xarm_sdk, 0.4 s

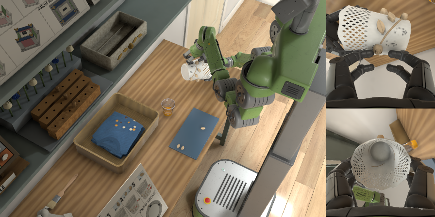R 437 -246 161, 57 81 14, -33 38 -86, 112, tips 18 -65 147, 18 64 147, -18 64 147, -18 -62 147. L 489 -210 232, 27 -19 -94, 57 82 0, 28, tips 18 23 131, 18 -22 130, -18 -22 131, -18 22 131. Base. Camera -22 1138 1606, 28 -55 -78, -87 -49 3
right.set_servo_cartesian([437.0, -246.5, 161.3, -81.0, 29.1, -30.6])
right.set_gripper_position(755)
right.move_thumb(18.4, -64.5, 147.0)
right.move_index(18.4, 63.5, 147.0)
right.move_middle(-18.4, 63.6, 147.0)
right.move_ring(-18.4, -62.3, 147.1)
left.set_servo_cartesian([489.0, -210.0, 232.1, -179.9, 19.6, 145.0])
left.set_gripper_position(190)
left.move_thumb(18.4, 22.5, 130.5)
left.move_index(18.4, -21.7, 130.3)
left.move_middle(-18.4, -21.7, 130.8)
left.move_ring(-18.4, 21.7, 130.6)
base.move(0.0, 0.0, 0.0)

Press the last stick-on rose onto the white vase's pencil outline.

right.set_servo_cartesian([437.0, -246.4, 162.0, -80.8, 29.0, -30.5])
right.set_gripper_position(654)
right.move_thumb(17.8, -38.6, 150.0)
right.move_index(20.4, 20.6, 147.9)
right.move_middle(-16.4, 20.7, 147.9)
right.move_ring(-16.4, -26.2, 148.1)
left.set_servo_cartesian([490.2, -207.9, 232.4, -179.8, 19.6, 145.0])
left.set_gripper_position(187)
left.move_thumb(18.4, 21.8, 130.9)
left.move_index(18.4, -20.9, 130.0)
left.move_middle(-18.4, -21.5, 130.7)
left.move_ring(-18.4, 21.8, 130.2)
base.move(-0.1, 0.0, 0.0)
